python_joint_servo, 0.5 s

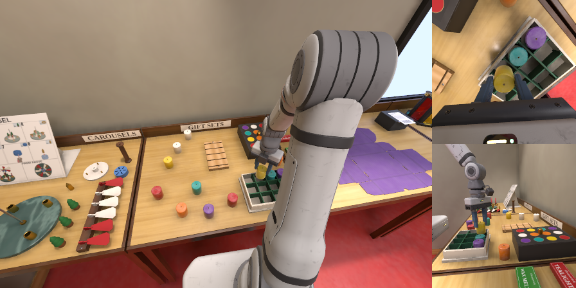R joints 17 19 126 0 36 26, 448 -121 102, -1 0 -100, -69 -73 0, 41. Torso joints 489. Base. Camera 5 139 705, 71 -10 -69, -14 -99 0
arm.servo_j([0.304, 0.326, 2.200, 0.002, 0.624, 0.451])
arm.gripper.move(0.041)
torso.move(0.489)
base.move(0.000, 0.000, 0.000)

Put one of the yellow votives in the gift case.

arm.servo_j([0.303, 0.368, 2.208, 0.002, 0.575, 0.460])
arm.gripper.move(0.038)
base.move(0.000, 0.000, -0.001)
